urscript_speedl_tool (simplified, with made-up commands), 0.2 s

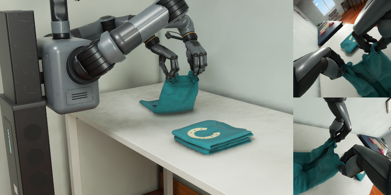R 82 316 1595, 0 100 0, 94 0 -35, 1, tips 19 43 121, 25 60 125, 6 60 126, -13 52 121. L 196 315 1644, 0 100 0, -43 0 90, 0, tips 16 -44 121, 25 -61 126, 6 -56 125, -13 -50 121. Base. Camera 507, -1 25 97, 100 3 0

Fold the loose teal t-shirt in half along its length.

right: speedl(in_tool([-0.081, 0.075, 0.077, 0.00, 0.00, 0.00]), a=5)
right: rq_move(255)
right: set_thumb([0.000, 0.000, 0.000])
right: set_index([0.000, 0.000, 0.000])
right: set_middle([0.000, 0.000, 0.000])
right: set_ring([0.000, 0.000, 0.000])
left: speedl(in_tool([0.009, -0.109, 0.077, -0.03, 0.03, -0.11]), a=5)
left: rq_move(255)
left: set_thumb([0.000, 0.000, 0.000])
left: set_index([0.000, 0.000, 0.000])
left: set_middle([0.000, 0.000, 0.000])
left: set_ring([0.000, 0.000, 0.000])
set_base([0.000, 0.000, 0.00])
